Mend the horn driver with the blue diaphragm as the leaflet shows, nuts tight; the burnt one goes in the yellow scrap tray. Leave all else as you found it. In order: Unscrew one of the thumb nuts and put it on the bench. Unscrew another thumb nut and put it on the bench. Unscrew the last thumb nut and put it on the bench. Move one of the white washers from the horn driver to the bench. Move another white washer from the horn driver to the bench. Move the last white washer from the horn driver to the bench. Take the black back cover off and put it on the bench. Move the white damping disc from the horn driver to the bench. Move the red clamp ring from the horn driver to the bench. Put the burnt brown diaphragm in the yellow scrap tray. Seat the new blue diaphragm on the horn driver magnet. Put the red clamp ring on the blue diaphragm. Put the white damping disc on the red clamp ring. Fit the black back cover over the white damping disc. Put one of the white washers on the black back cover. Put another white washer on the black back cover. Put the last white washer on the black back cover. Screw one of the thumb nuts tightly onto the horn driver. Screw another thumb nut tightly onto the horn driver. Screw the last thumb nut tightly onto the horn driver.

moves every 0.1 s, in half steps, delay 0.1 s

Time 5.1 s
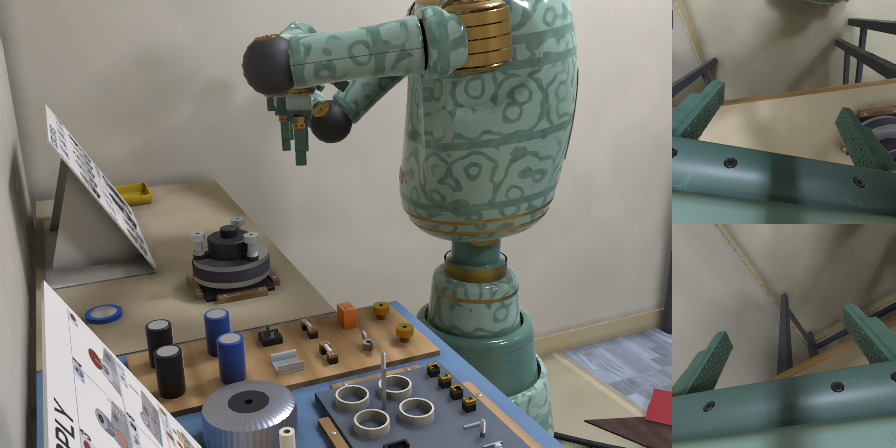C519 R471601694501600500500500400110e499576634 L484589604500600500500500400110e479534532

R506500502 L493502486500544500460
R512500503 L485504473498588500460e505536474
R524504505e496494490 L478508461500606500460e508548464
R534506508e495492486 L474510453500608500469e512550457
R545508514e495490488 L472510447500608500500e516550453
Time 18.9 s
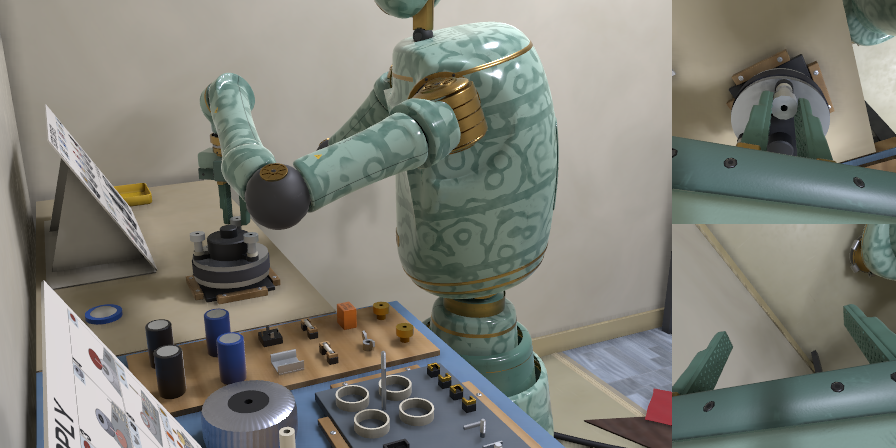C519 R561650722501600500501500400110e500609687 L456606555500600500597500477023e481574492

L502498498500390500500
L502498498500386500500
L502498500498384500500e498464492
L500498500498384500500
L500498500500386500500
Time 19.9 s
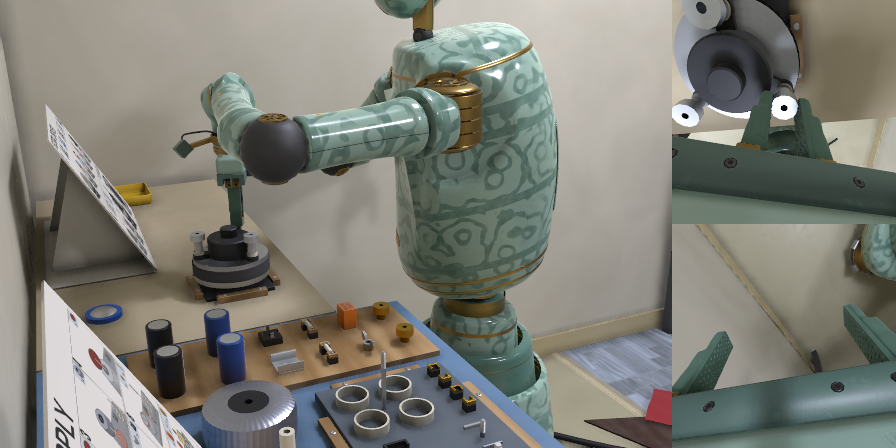C519 R561650722501600500501500400110e500609687 L456606556499600500474500596023e482554488

L500498498498386498500
L500500498500384498500
L502500498498384500500
L502500498498384500500
L502500498498386500500
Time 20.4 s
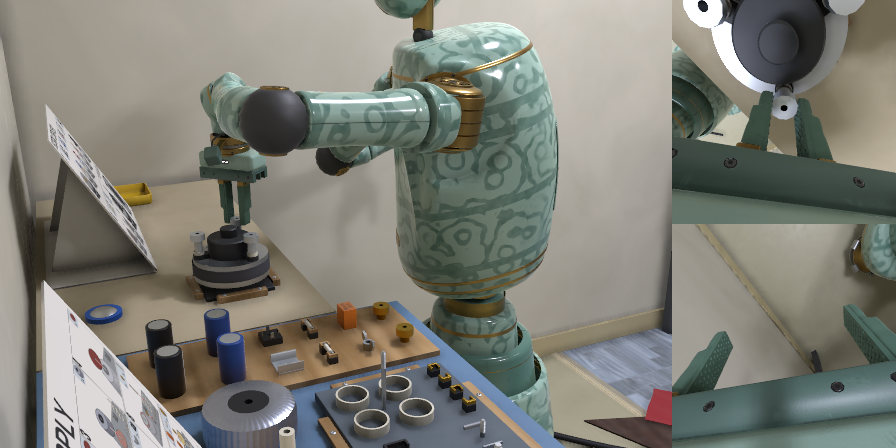C519 R561650722501600500501500400110e500609687 L456606556499600500403499524023e482545488

L502500498498386500500
L502500498498384500500e502472506
L502500498498384500500
L502500498498386500500
L502500498498384498500
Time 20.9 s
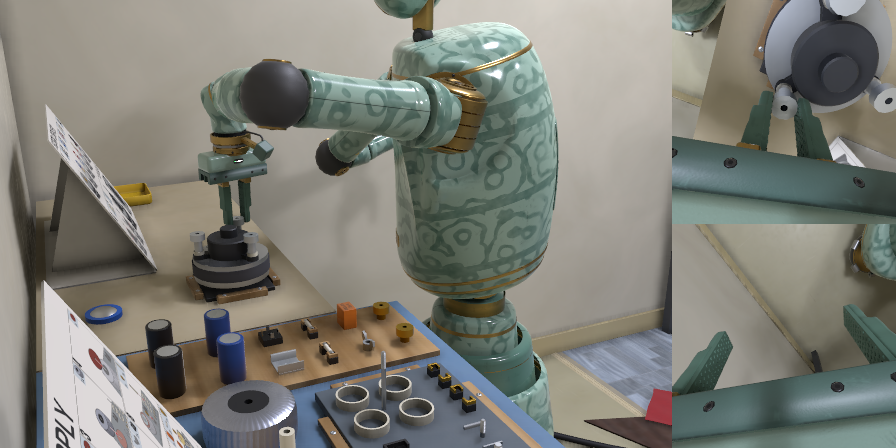C519 R561650722501600500501500400110e500609687 L456606556499600500431499427023e483537490

L504500498500384500500
L504500498498384500500
L504500498498386500500
L504500498500392498500
L504500498500432498500
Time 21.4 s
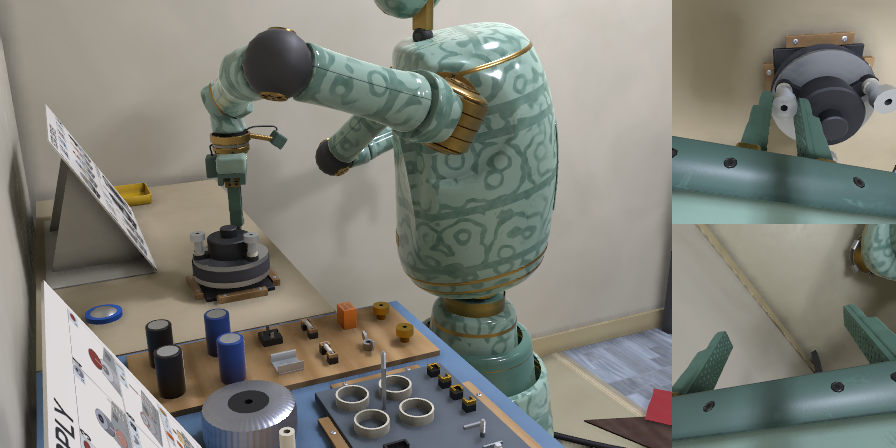C519 R561650722501600500501500400110e500609687 L456606556499600500528500404023e485527493

L504500500498474500500
hold
hold
L504500500500502498510
hold
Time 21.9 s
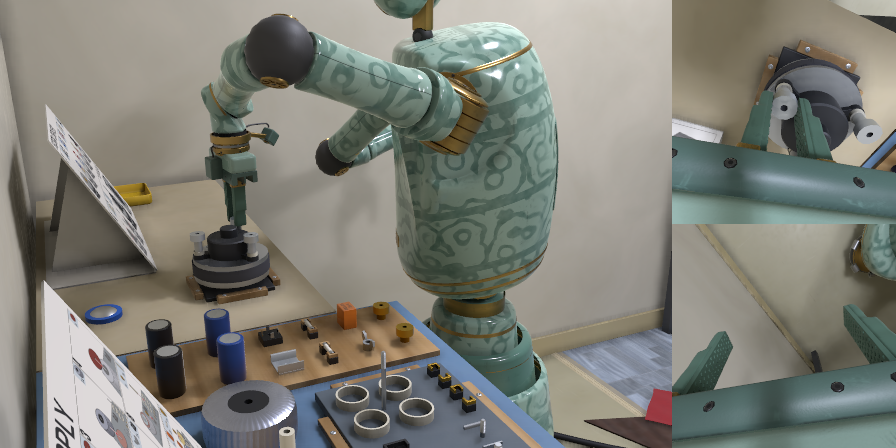C519 R561650722501600500501500400110e500609687 L456606556499600500548500412023e485526494

hold
hold
L500498500500508500500
L500498500500548500500
L500500500500590500500
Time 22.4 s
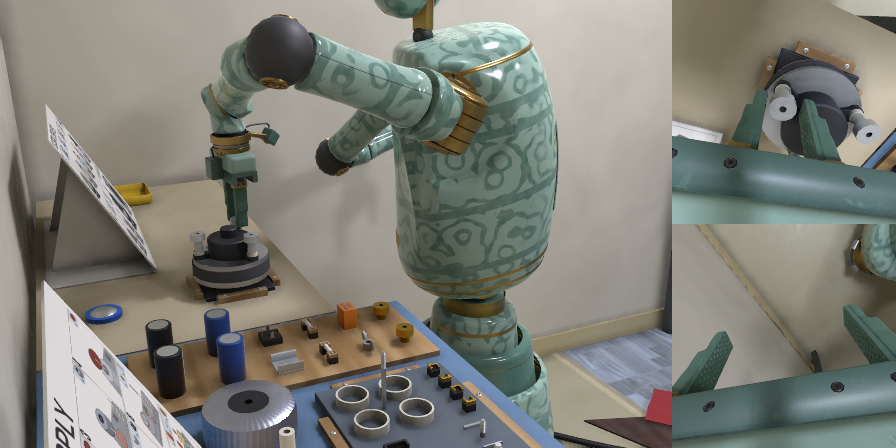C519 R561650722501600500501500400110e500609687 L456606556500600500542500409033e485527494

L500500500500610500500
L500500500500616500500
L500500500500616500500
L500500500500616500500
L500498500500616500500
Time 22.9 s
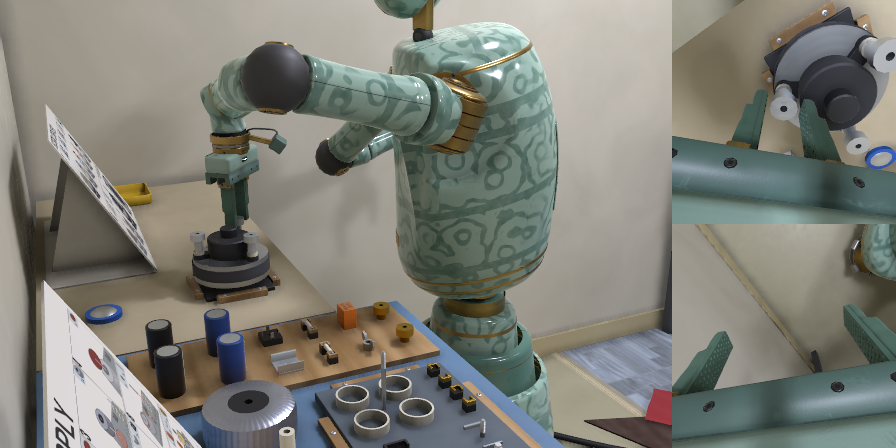C519 R561650722501600500501500400110e500609687 L456606556500600500446499416033e483537490

L502498500500614500500
L502500500500614500500
L500500500500616500500
L500500500500616498500
L502500500500616498500
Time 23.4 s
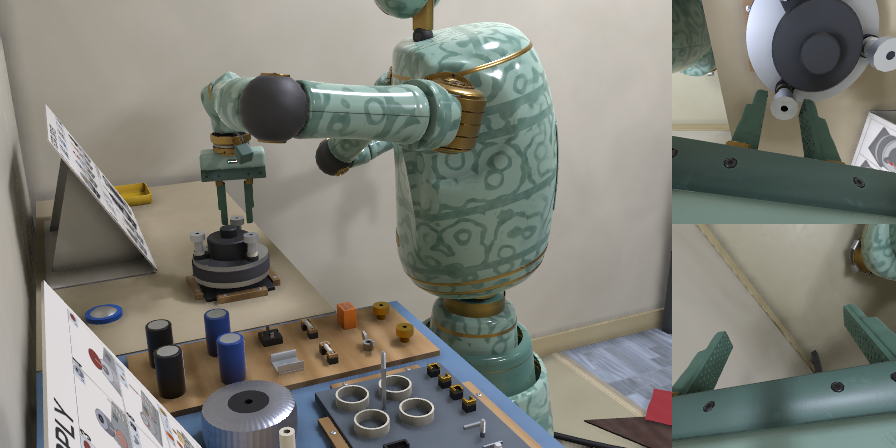C519 R561650722501600500501500400110e500609687 L456606556500600500400500506033e482546489

L502500498502614500500
L502500498502616500500
L500500500500616500500
L500500502500616500500
L500498500500614500500
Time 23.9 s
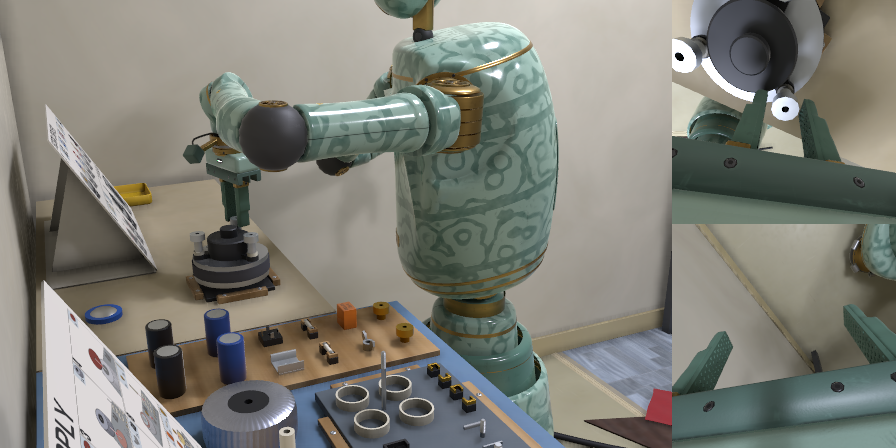C519 R561650722501600500501500400110e500609687 L456606556500600499456500590033e481555488

L502498498500616500500
L502500500502616500500
L502500500502614500500
L500500500500614500500
L500500500500616500500
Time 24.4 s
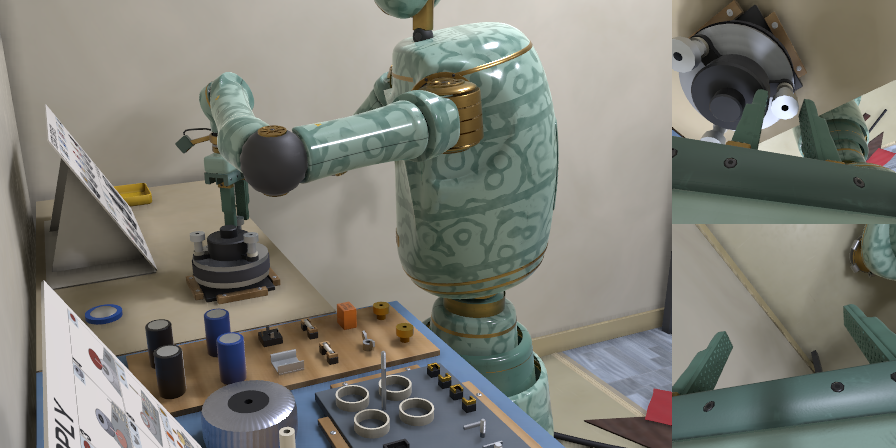C519 R561650722501600500501500400110e500609687 L456606555500600500556500583033e481564489

L500500500500616500500
L502500500500616500500
L502498500500616500500e502544510
L500498500502606500500
L500500500500568500500
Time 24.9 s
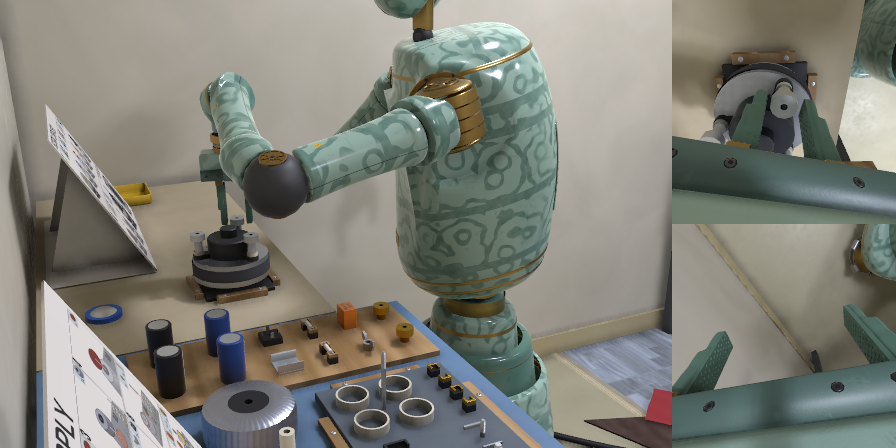C519 R561650722501600500501500400110e500609687 L456605555500600500600500491033e482574492

hold
L502500500500504500500
hold
hold
L500500500500498500467
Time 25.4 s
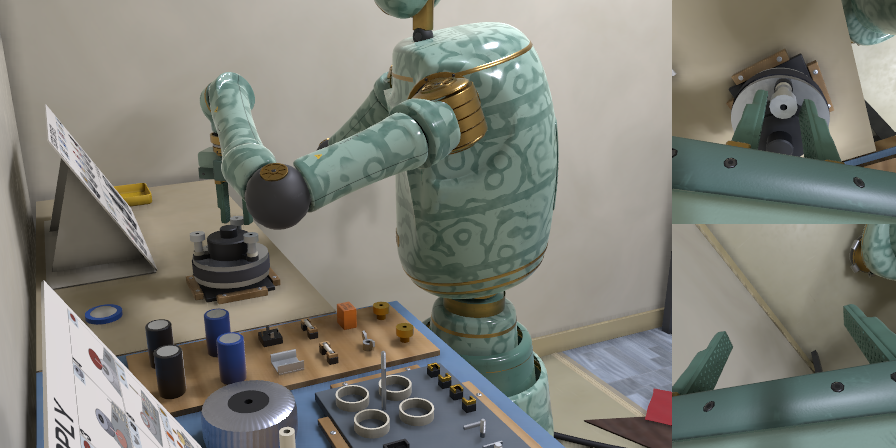C519 R561650722501600500501500400110e500609687 L456606555500600500596500471033e482575492

hold
hold
hold
L502498500500492500500
L502498500500454500500
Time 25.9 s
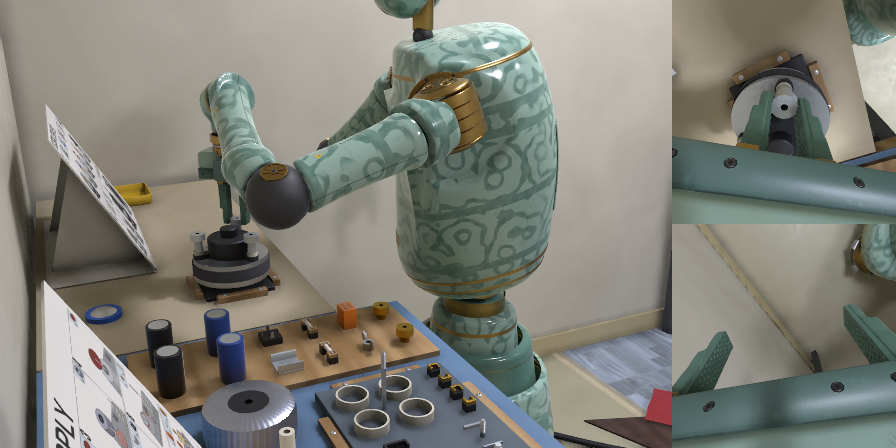C519 R561650722501600500501500400110e500609687 L456606555500600500596500474023e482575492

L502500500500412500500
L500500500498390500500
L500500500498384500500
L500500500500384500500e500464492
L500500500500384500500
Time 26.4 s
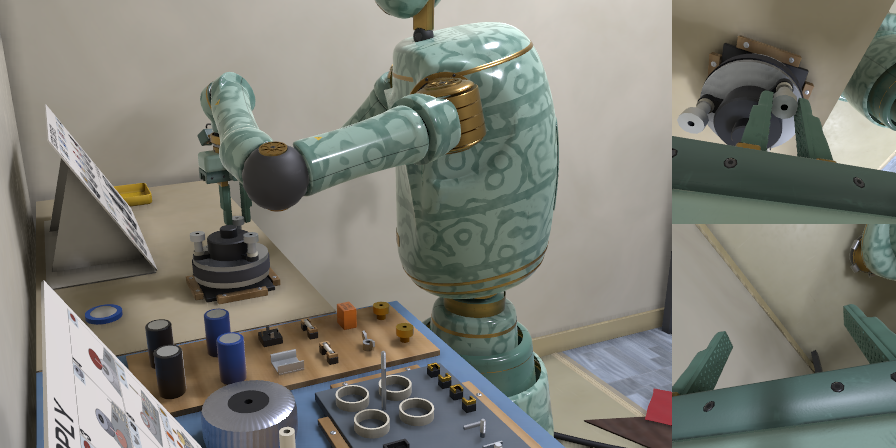C519 R561650722501600500501500400110e500609687 L456606555499600500578500562023e481566489

L500500500500384500500
L500500500500384500500
L498500500498384500500
L498500500498384500500
L498500498500384500500
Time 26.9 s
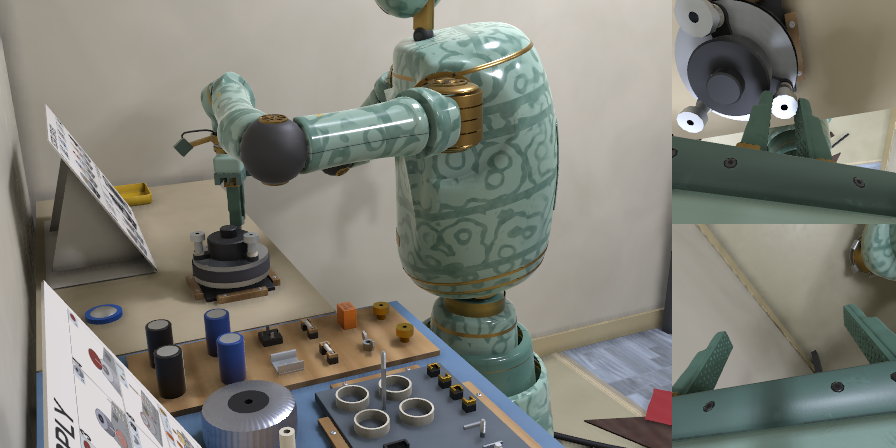C519 R561650722501600500501500400110e500609687 L456606556500600500495500600023e481558488

L498500498500384500500
L498500498498384500500
L498500498498384500500e500472502
L500500498498386500500
L500500498498386500500
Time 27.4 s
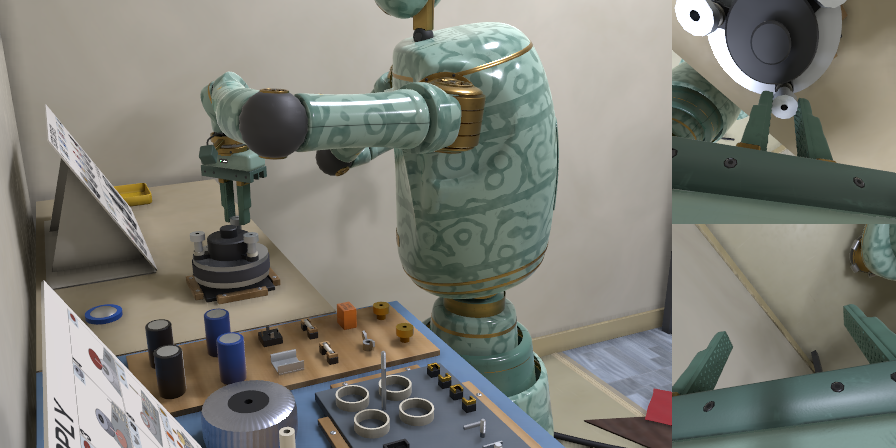C519 R561650722501600500501500400110e500609687 L456605556499600500406499535023e482547488

L500500498498384500500
L500500496498384500500
L500500496498384500500
L502500498498386500500
L502500498498386500500
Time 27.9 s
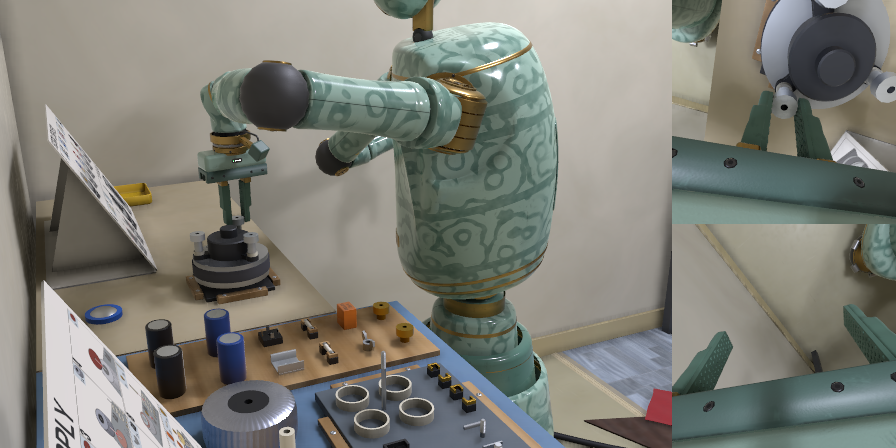C519 R561650722501600500501500400110e500609687 L456605556499600500424499435023e483538490

L502500498498386500500
L502500498498384500500
L502500498498384500500
L502500498500384500500
L502500500500392500500
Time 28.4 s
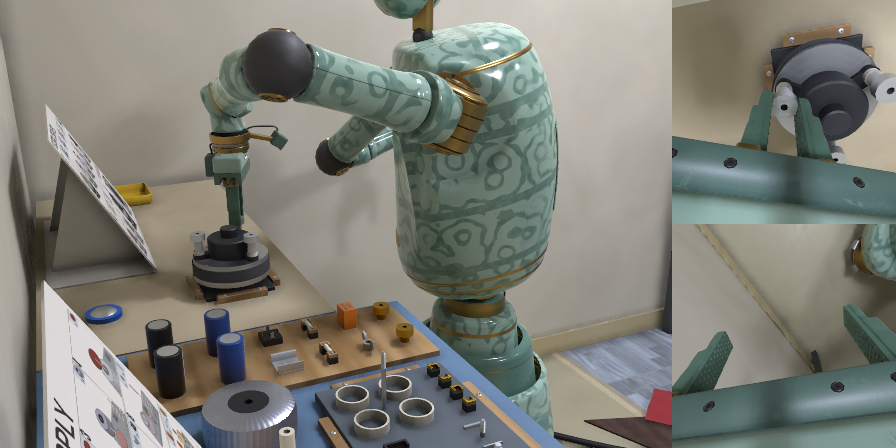C519 R561650722501600500501500400110e500609687 L456605556499600500519500402023e484528493

L502500500498432500500
L502500500500476500500
hold
hold
L502500500500500498510
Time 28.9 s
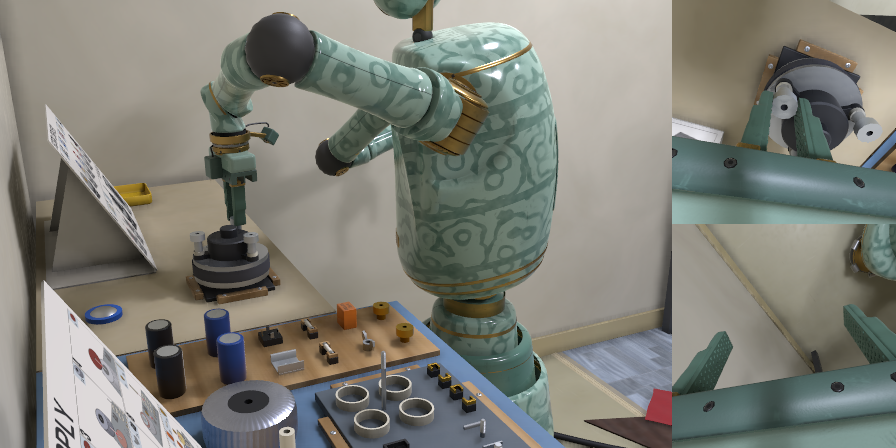C519 R561650722501600500501500400110e500609687 L456605556499600500548500412023e485525494

hold
hold
hold
L500500500500526500500
L500500500500570500500
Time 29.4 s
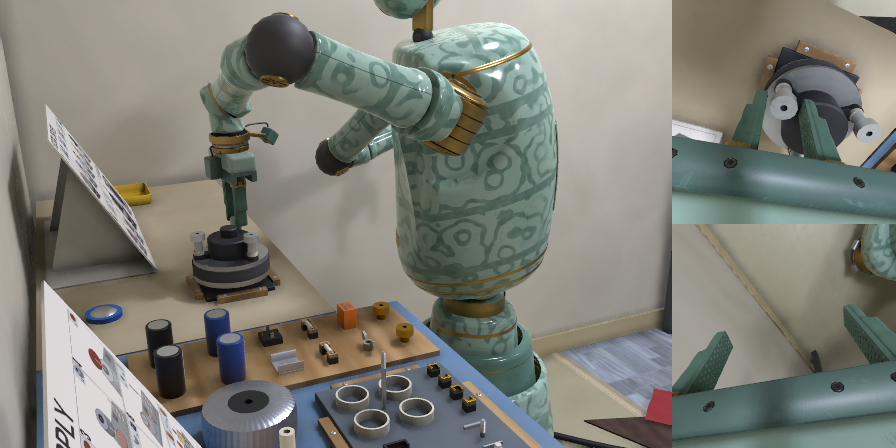C519 R561650722501600500501500400110e500609687 L456605556500600500542500409033e485526494

L500500500500604500500
L500498500500614500500
L502498500500616500500
L502500500500616500500
L502500500502616500500
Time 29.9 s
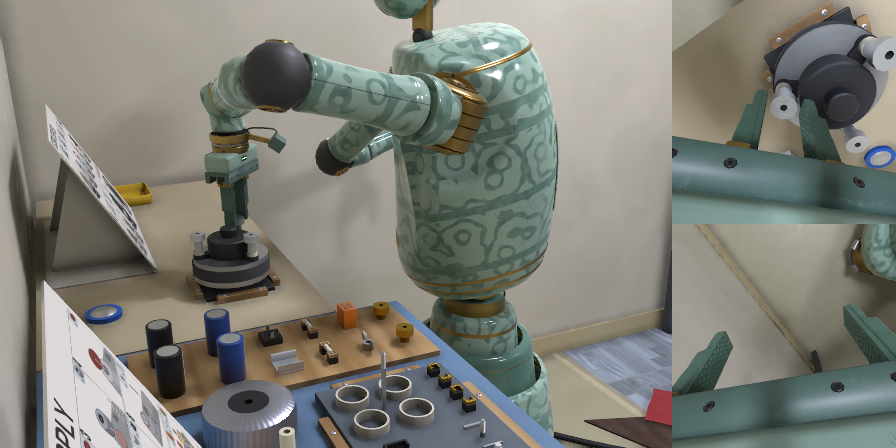C519 R561650722501600500501500400110e500609687 L456605556500600499446499416033e483536491

L500500500502616500500
L500500498500616500500
L500500500500614500500
L502500500500614500500
L502500500500616500500
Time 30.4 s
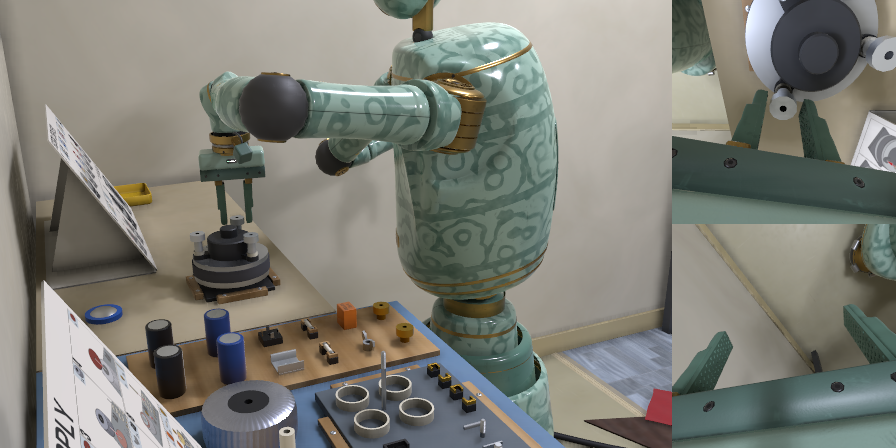C519 R561650722501600500501500400110e500609687 L456605556500600500400500506033e482545488

L502500500500614500500
L500500500500614500500
L500500500500616500500
L500500500500616500500
L502498500500614500500
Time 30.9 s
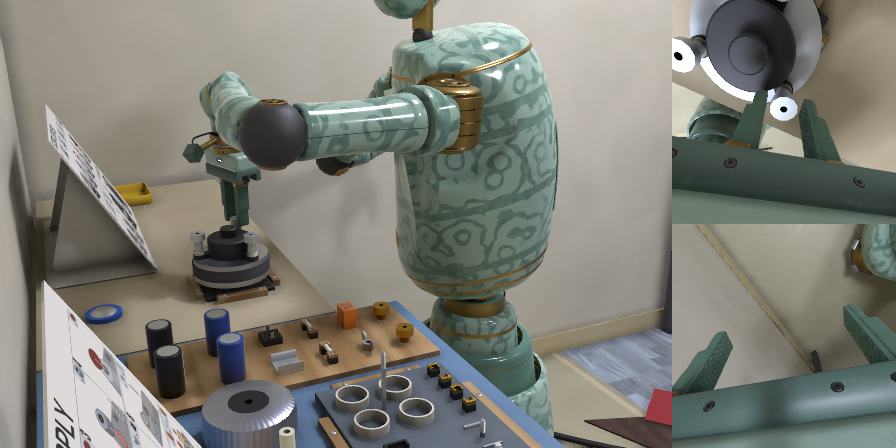C519 R561650722501600500501500400110e500609687 L456605556500600500456500590033e481554488

L502498500500614500500
L502500500500616500500
L500500500500616500500
L500500500500614500500
L502500500502616500500
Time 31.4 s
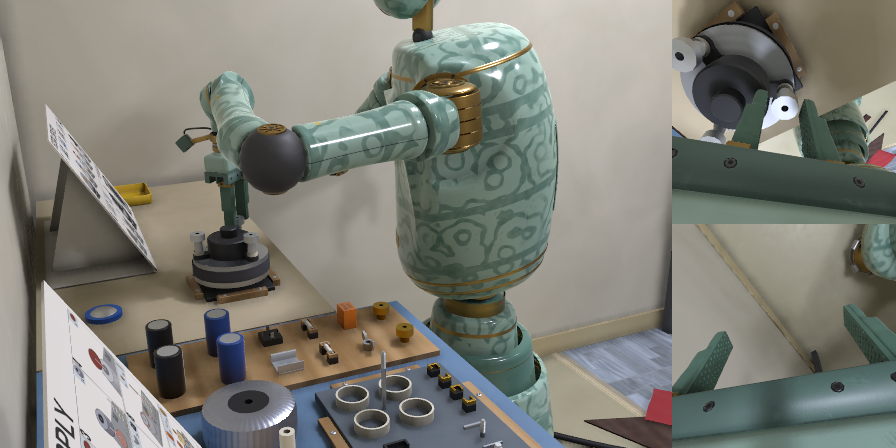C519 R561650722501600500501500400110e500609687 L456605555500600499557501582033e481563489

L502500500500616500500
L502500498500614500500
L500500500500614500500e501542512
L500500500500616500500
L502500500500590500500
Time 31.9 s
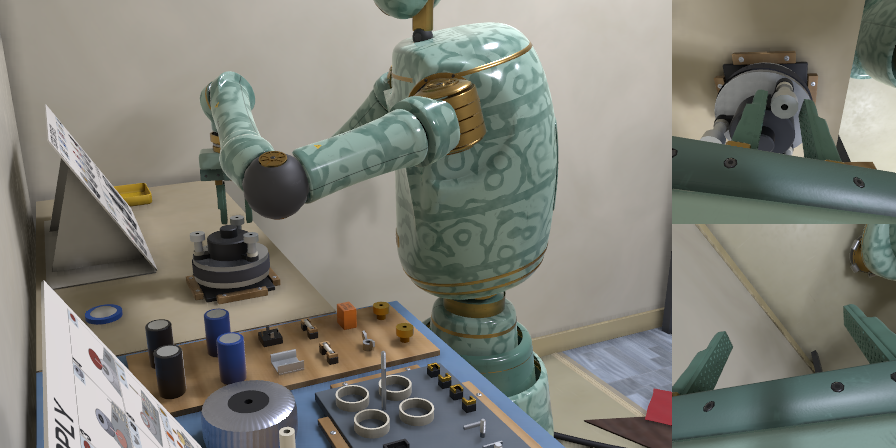C519 R561650722501600500501500400110e500609687 L456605555499600500600501491033e481573491

L502498500500544500500
hold
L500500500500500500500
hold
hold
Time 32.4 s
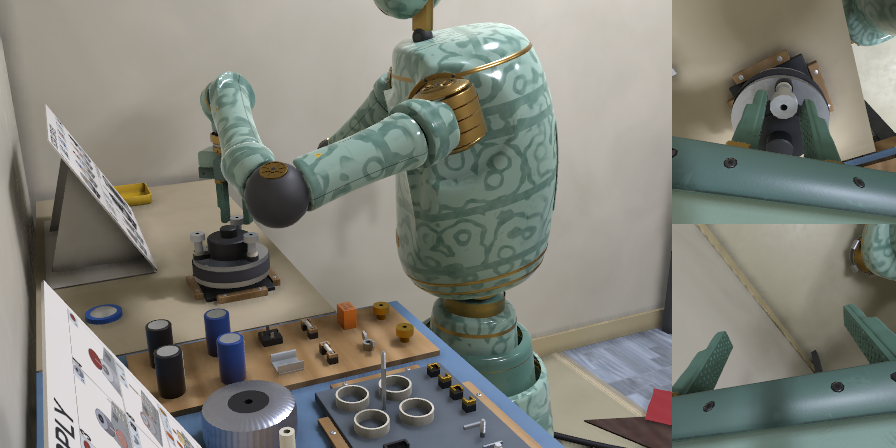C519 R561650722501600500501500400110e500609687 L456606555500600500596500471033e481575492

L500498500500500500467
hold
hold
hold
L502500500498474500500
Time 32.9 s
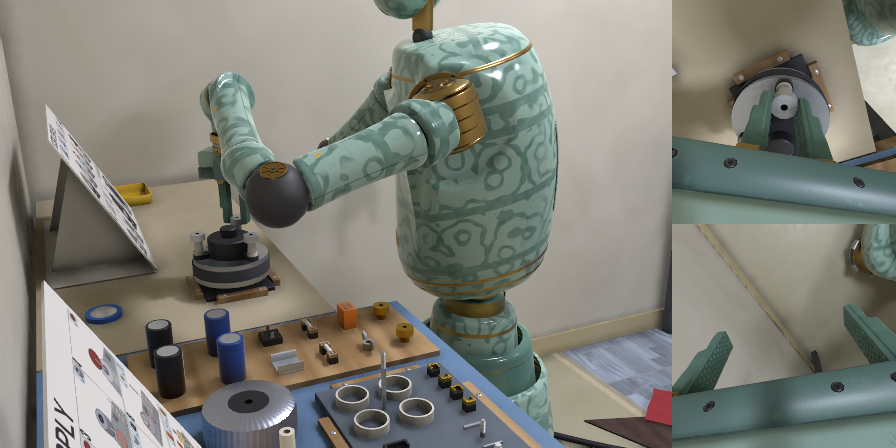C519 R561650722501600500501500400110e500609687 L456605555500600500596500471023e481575492

L502498500498430500500
L502500500500398500500e500470490
L500500500500386500500
L500500500500384500500
L500500500500384500500
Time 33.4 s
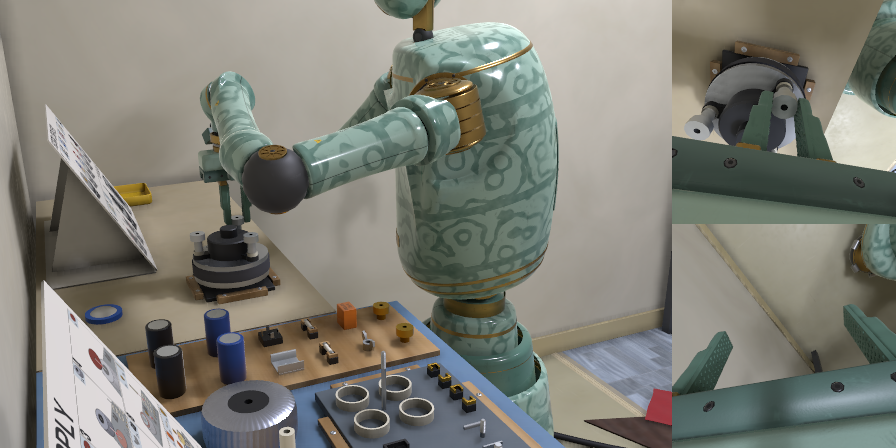C519 R561650722501600500501500400110e500609687 L456605555500600500584500554023e481566490

L500500500498384500500
L500500500498384500500
L498500500500384500500e500470498
L498500498500386500500
L498500498498384500500
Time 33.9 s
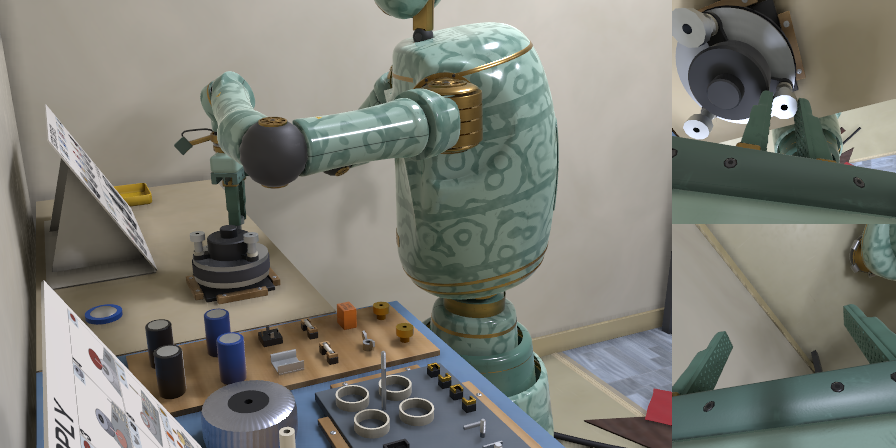C519 R561650722501600500501500400110e500609687 L456605556500600500505500600023e481559488

L498500498498384500500
L498500498498384500500
L498500498498384500500
L498500498498384500500
L498500496498384500500
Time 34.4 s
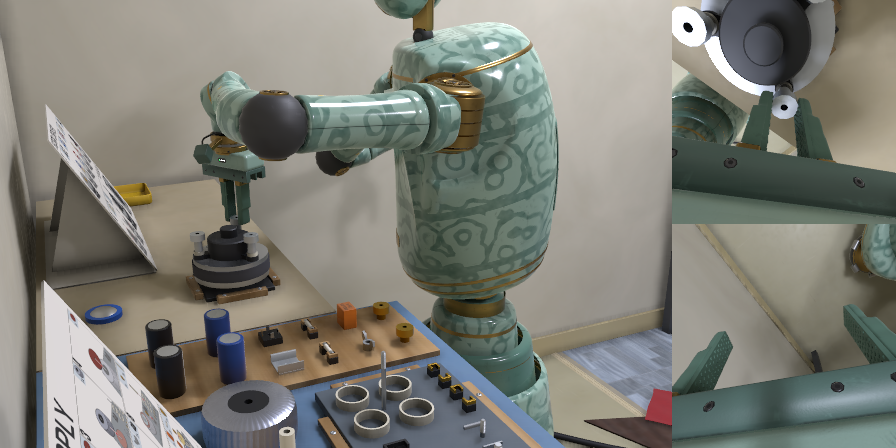C519 R561650722501600500501500400110e500609687 L456605556500600500410500544023e482547488

L500500496498386500500
L500500496498386500500
L500500496498384500500
L500500496498384500500
L500500498498386500500
